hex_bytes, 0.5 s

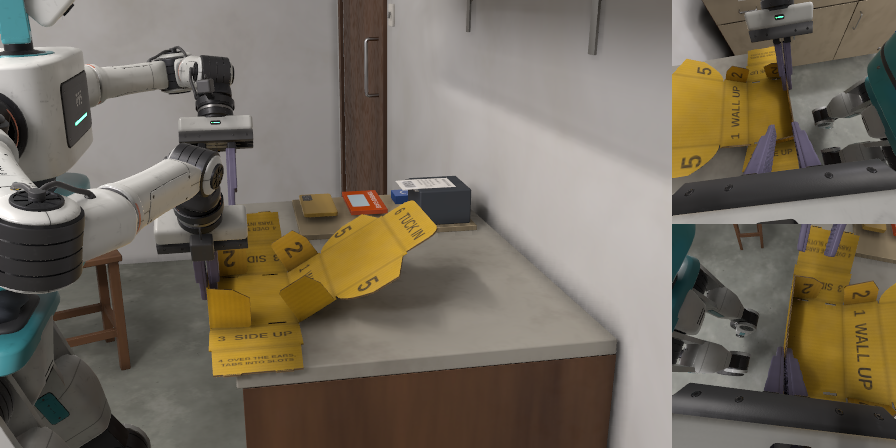R -209 454 1089, -7 87 49, 99 0 14, 3. L -209 367 1241, 7 84 -54, -99 -1 -13, 30. Base. Camera 1337, -1 31 95, 100 2 0

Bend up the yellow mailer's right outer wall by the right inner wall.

800800800800800800FFF8B58EDBD680575E7E8C3F800800800
